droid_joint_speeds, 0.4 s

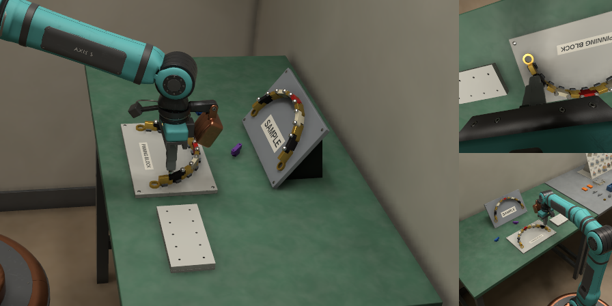R joints -1 -4 109 0 75 -15, 604 6 64, 0 -1 -100, -28 96 -1, 0. Camera 738 -1435 1027, 0 84 -54, 99 6 9

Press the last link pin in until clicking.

[0.00, 0.01, 0.06, 0.00, -0.07, 0.00, 1.00]
